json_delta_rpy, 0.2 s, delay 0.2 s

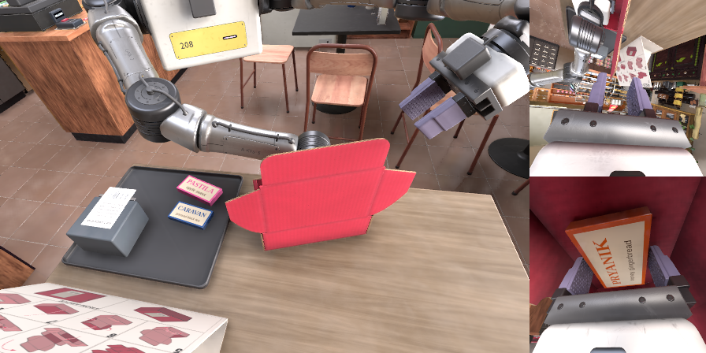R 538 120 893, -1 -11 -99, 100 -9 0, 89. L 646 256 1195, -10 -70 -71, 99 -9 -5, 35. Camera 917 -16 1434, -68 10 -72, 23 97 -8

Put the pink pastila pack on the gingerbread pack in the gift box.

{"right": {"position": {"x": -0.7, "y": -8.1, "z": 29.5}}}
